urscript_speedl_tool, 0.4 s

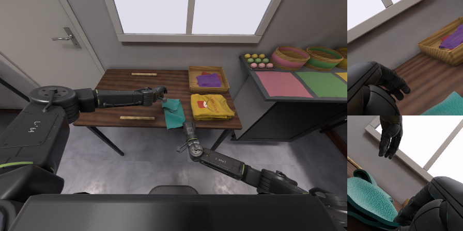R 62 596 367, -13 69 71, -9 -72 69, 1, tips 10 26 106, 17 39 104, 3 39 106, -11 38 102, -23 40 92. L -54 511 518, 29 92 28, -12 33 -94, 42, tips 13 -12 105, 18 -67 106, 3 -66 105, -11 -65 102, -23 -67 92. Base. Head 0 54. Camera 1384, 0 81 59, 100 0 0

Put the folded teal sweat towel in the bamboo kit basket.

speedl(in_tool([-0.002, 0.000, -0.003, 0.11, 0.13, -0.05]), a=5) # right
rq_move(255) # right
set_thumb([0.000, 0.000, 0.000]) # right
set_index([0.000, 0.000, 0.000]) # right
set_middle([0.000, 0.000, 0.000]) # right
set_ring([0.000, 0.000, 0.000]) # right
set_little([0.000, 0.000, 0.000]) # right
speedl(in_tool([0.006, 0.118, -0.034, 0.19, -0.03, -0.02]), a=5) # left
rq_move(126) # left
set_thumb([0.000, 0.000, 0.000]) # left
set_index([0.000, 0.000, 0.000]) # left
set_middle([0.000, 0.000, 0.000]) # left
set_ring([-0.001, -0.003, 0.000]) # left
set_little([0.000, 0.000, 0.000]) # left
set_base([0.000, 0.000, 0.000])
set_head([0.00, 0.00])
